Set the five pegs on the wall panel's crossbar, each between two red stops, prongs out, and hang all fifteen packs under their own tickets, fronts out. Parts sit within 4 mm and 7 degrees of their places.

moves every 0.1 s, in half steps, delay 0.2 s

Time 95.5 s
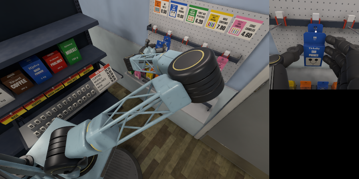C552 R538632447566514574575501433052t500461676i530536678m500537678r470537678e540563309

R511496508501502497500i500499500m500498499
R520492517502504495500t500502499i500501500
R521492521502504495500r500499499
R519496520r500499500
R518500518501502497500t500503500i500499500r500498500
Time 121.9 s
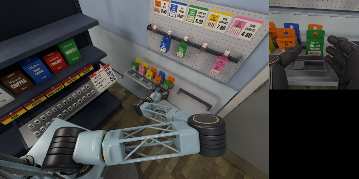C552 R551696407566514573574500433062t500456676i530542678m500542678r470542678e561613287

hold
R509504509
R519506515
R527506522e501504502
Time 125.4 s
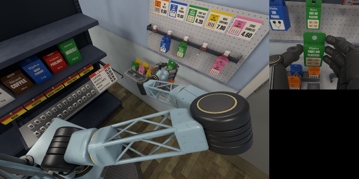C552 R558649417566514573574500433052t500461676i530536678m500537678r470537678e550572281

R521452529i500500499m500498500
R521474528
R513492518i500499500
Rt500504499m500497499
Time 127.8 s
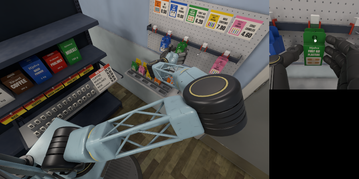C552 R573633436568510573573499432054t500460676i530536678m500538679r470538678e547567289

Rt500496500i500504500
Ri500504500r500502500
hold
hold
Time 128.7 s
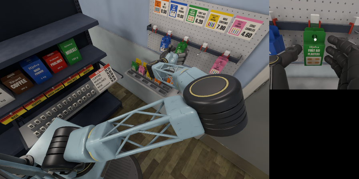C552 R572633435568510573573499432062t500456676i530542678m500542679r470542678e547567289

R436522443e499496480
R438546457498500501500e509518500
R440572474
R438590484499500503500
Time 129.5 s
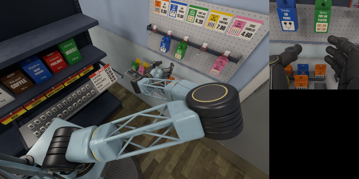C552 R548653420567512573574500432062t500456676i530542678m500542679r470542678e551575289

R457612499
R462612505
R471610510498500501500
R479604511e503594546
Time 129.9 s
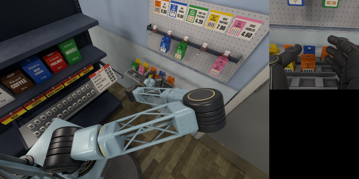C552 R538675419566513573574500433062t500456676i530542678m500542679r470542678e555594301

R487580509e503574528
R492552506
R497522504
R498508501
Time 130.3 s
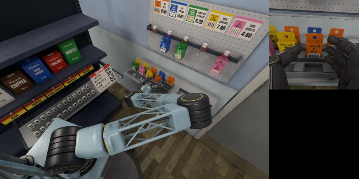C552 R534694421566514573574500433062t500456676i530542678m500542679r470542678e556612310

hold
hold
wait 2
R510504506
R521508514
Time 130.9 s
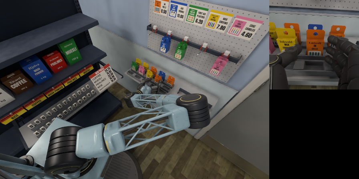C552 R534696422566514573574500433062t500456676i530542678m500542679r470542678e556615311

R527510522
R525506523
R520502521
R515500517
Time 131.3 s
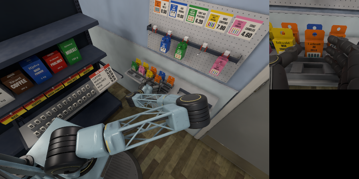C552 R537697424566514573574500433062t500456676i530542678m500542679r470542678e556615311

R510500511
hold
hold
Rt500502500i500498500m500498499r500499500
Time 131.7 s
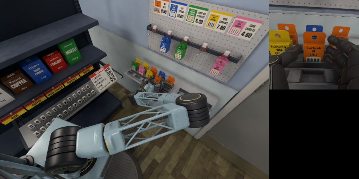C552 R541697428566514573574500433062t500456676i530542678m500542679r470542678e556615312

Rt500505500i500495500m500494499r500495500
hold
Rt500504500i500496500m500496500
Rt500503499i500499500m500499500r500499500
Rt500506499i500498500m500498500r500498500
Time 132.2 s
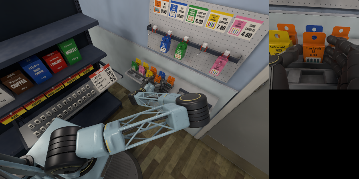C552 R541697428566514573574500433055t500459676i530538678m500538678r470538678e556615312

Rt500508498i500497499m500497499r500497499
hold
Rt500507498i500496499m500495499r500495499
Rt500507499
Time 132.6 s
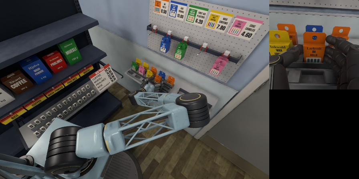C552 R541697428566514573574500433053t500461676i530537678m500537678r470538678e556615312

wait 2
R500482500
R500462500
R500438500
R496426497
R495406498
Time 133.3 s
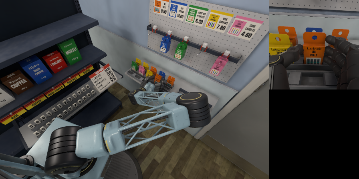C552 R541694428566514573574500433052t500462675i530536677m500537678r470537677e556612311

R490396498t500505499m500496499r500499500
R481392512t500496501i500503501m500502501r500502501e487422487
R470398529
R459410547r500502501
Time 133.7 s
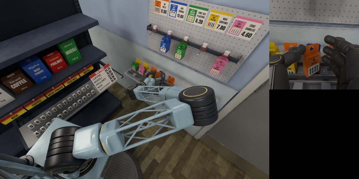C552 R540677427566514573574500433043t500467675i530533677m500533677r470533677e555597307

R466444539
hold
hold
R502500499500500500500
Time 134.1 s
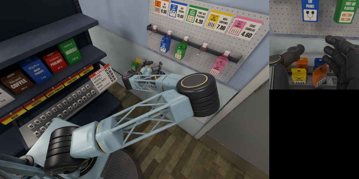C552 R533659435566514573574500433050t500462676i530536678m500536678r470536678e550586311

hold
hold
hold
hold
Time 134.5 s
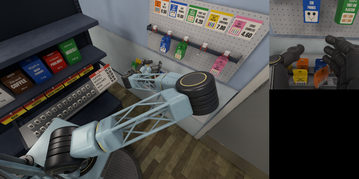C552 R533659435567515573574500433050t500462676i530536678m500536678r470536678e550586311

hold
R501504493500494500500t500497500i500503500m500503500r500503500
R504510485500488500500t500493500i500506500m500506500r500506500
R511518472500480500500t500492500i500508500m500508500r500508500
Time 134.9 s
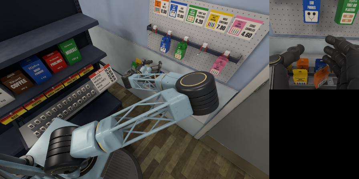C552 R533659435566515573574500433050t500462676i530536678m500536678r470536678e550586311

R514526466500472500500i500506500m500506500
R516530461502466499500
R516532456502464499500
R514532457500464500500
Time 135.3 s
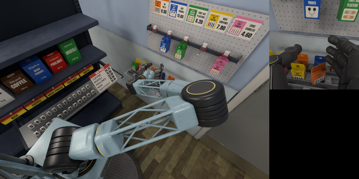C552 R535663430555515582583500445064t500455676i530543678m500543678r470543678e553585301

R514532462500464500500
R514532466500464500500
R514534470500464500500
R513542473500470500500e512554413
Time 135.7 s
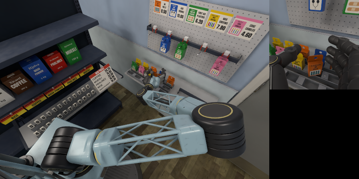C552 R537670422534514593594500466066t500454676i530544678m500544678r470544678e556586282

R511552477500476500500
R508566485
R508574494500494500500
R503566501
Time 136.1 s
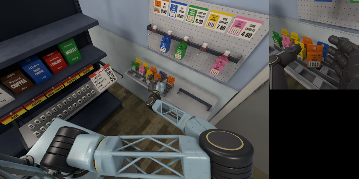C552 R538679417516514598599500484066t500454676i530544678m500544678r470544678e558596265

R502548504
R499524503
R499510503498500501500
hold
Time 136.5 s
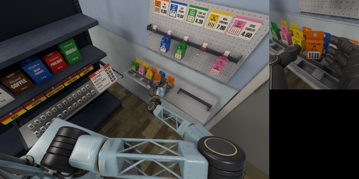C552 R539690417515513598599500485066t500454676i530544678m500544678r470544678e560609264

hold
hold
R504500512
R506500526
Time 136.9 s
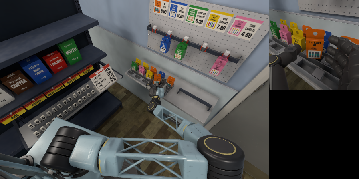C552 R539691417515514598599500485066t500454676i530544678m500544678r470544678e560609265

R506502535
R506504530
R504504525
R504504521
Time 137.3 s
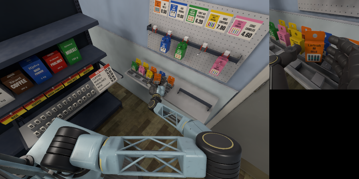C552 R540691422515514598599500485066t500454676i530544678m500544678r470544678e560610268

R503502514
hold
hold
Rt500502500i500498500m500498500r500498500
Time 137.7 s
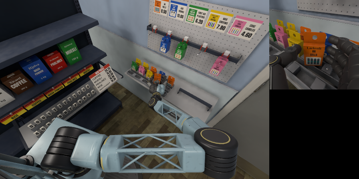C552 R541692426515514598599500485066t500454676i530544678m500544678r470544678e561611272

Rt500505500i500495500m500495500r500495500
hold
Rt500505500i500495500m500495500r500495500
Rt500501500i500499500m500499500r500499500
Rt500504500i500498500m500498500r500498500
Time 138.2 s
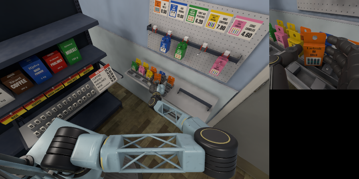C552 R541692426515514598599500485059t500458676i530540678m500540678r470540678e561611273

Rt500501500
Ri500499500
Rt500504499i500498499m500497499r500497499
Rt500507498i500496499m500496499r500496499
Rt500508498r500496499
Rm500496500r500496500
Rt500507499i500497500
hold
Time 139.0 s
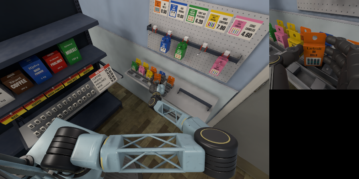C552 R541692426515514598599500485052t500462675i530537677m500537678r470537678e561611273

Rm500495499r500495499
Ri500497500
R501490502t500506499m500496499
R498472501r500496499
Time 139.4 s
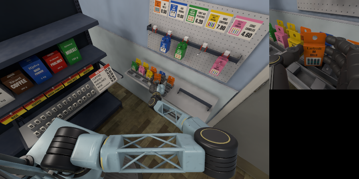C552 R541692426515514598599500485052t500462675i530536678m500537678r470537678e561611272

R498450501t500506499
R496432500i500498500r500497500
R496416500t500505500
R494404501502500499500
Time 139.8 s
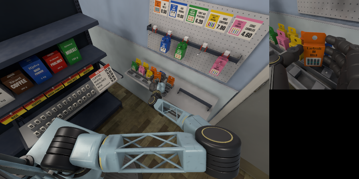C552 R541685426515514598599500485052t500462675i530536678m500537678r470537678e560607272

R487398509502502499500
R477402521502506499500t500505499m500497499
R463412538500514500500t500504499i500499499r500498499
R453426553500524500500t500503500m500498500
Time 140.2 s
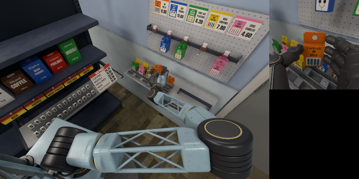C552 R539666427516514598599500484052t500461676i530536678m500537678r470537678e557590271

R443436564500532500500
R437440572500536500500t500503499e461452636
R437440574500536500500t500504499r500498500e456468636
R438442573500536500500m500496499
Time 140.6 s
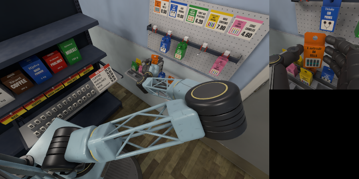C552 R530652438531514594595500468053t500461676i530535677m500538678r470537678e549572288

R436442577500534500500
R434440578500536500500
R440444573500534500500
R458456564500528500500
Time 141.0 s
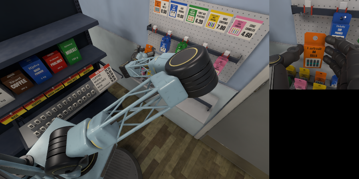C552 R518640453552514584585501447052t500462676i530535677m500537678r470537678e540565315

R482470554500518500500
R505482542500510500500e485510537
R514488533e497510517
R513494518
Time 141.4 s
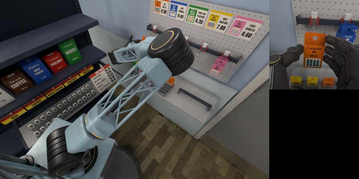C552 R512632465565514574575501434052t500462676i530535677m500537678r470537678e528563334

R505498506
hold
hold
hold
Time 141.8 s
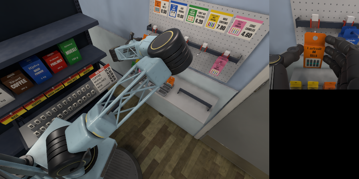C552 R514631468566514574574500433052t500462676i530535677m500537678r470537678e528564337

R504498503503502496500
R505496506503502492500
R507496510505502488500
R507496510505504488500
R509498509507504487500
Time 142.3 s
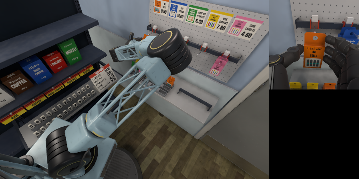C552 R515630469567512573574499433052t500462676i530535677m500537678r470537678e528564338

R507498510505504488500
R510498511504504491500
R513498513502502495500
R515504517
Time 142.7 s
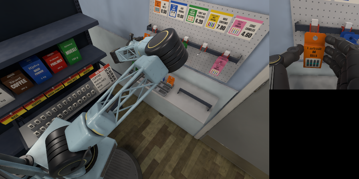C552 R516630471569503572572496431052t500462676i530535677m500537678r470537678e526566342

R519508520
R523506529
R531502536
R538500544
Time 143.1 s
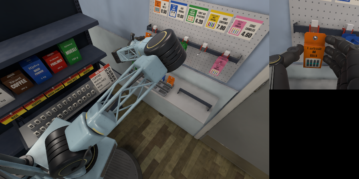C552 R520630474570501571571494430052t500462676i530535677m500537678r470537678e526568344

R539502543e506522508
R529508530
R516510514t500502499m500497499
R504506504t500501500m500499500r500499500
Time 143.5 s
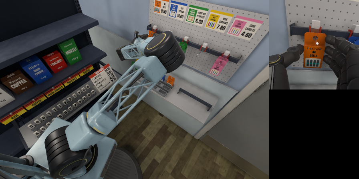C552 R527631482570501571571494430052t500462676i530535677m500537678r470537678e526571346

R501504502t500499500m500501500r500501500
Ri500501500
Rt500499500i500502500m500501500r500502500
Rt500499500m500501500
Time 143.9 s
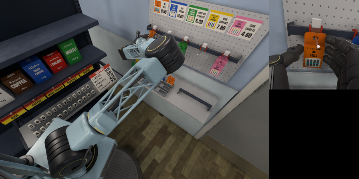C552 R529632484570501572571494430054t500461676i530535677m500538678r470537678e527573347

Rt500496500i500504500m500503500r500503500
Rt500496500i500504500m500504500r500504500
Rt500496500i500504500m500503500
hold
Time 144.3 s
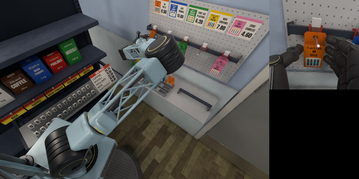C552 R529632484570501572572494430056t500460676i530537677m500539678r470539678e527573347

Ri500502501
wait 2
R488500486
R474500471
R454498449
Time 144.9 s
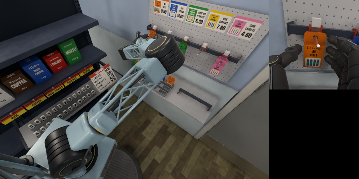C552 R529632484570501572572495430062t500456676i530542678m500542678r470542678e527573347

R443498435
R438504426
R443514426e501492493
R461538430499500503500e512510492
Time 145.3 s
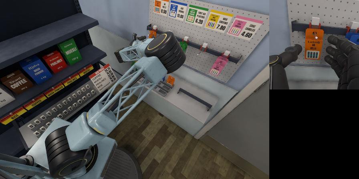C552 R521632475570501572572495431063t500456676i530542678m500542678r470542678e526570344

R481562436496500506500e521524492
R497582436496500509500e529536490
R502590436496498509500
R504596436496498509500
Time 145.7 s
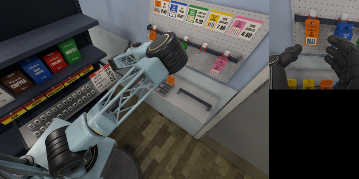C552 R512639461569503572572495431063t500456676i530542678m500542678r470542678e528570342

R504596437496498511500
R507600443496498511500
R509602451496496509500
R512606458e527572500
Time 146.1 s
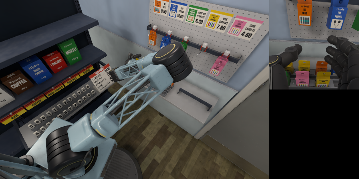C552 R513658448568510573573498432063t500456676i530542678m500542678r470542678e534579340

R515608463
R515606472
R515596481
R512574487
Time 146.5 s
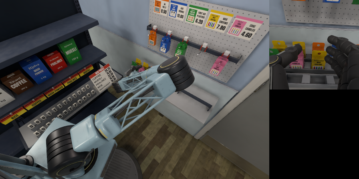C552 R515679439566514574575500433063t500456676i530542678m500542678r470542678e540593340

R510550493
R505522497
R502506499
hold
